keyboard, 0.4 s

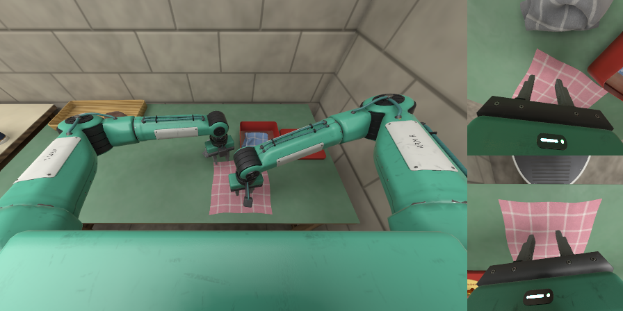R 41 579 240, 0 100 1, -98 1 -18, 44. L -55 590 394, 1 100 -6, 93 1 37, 44. Base. Head 0 54. Camera 661, 0 81 58, 100 0 0

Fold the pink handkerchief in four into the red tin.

R> a7 f21 s20 i1 e5 L> d39 f13 w12 e11
